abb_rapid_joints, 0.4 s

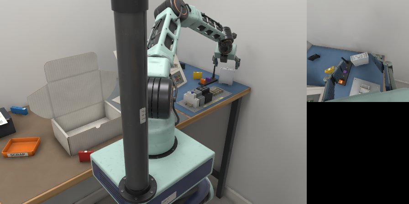R joints 48 60 -44 73 87 31 116, 308 -760 127, 30 -64 -71, -90 -44 1, 96. Torso joints 429. Base. Camera -419 376 617, 67 -56 -49, -65 -76 0
MoveAbsJ [47.8,60.1,-43.6,72.6,87.2,30.6,115.7], vmax, fine, tool0;
g_MoveTo 95.5;
Set_torso [429.0];
Set_base [0.0,0.0,0.0];

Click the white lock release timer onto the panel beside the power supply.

MoveAbsJ [49.3,63.0,-42.3,70.1,88.3,29.4,115.5], vmax, fine, tool0;
g_MoveTo 92.5;
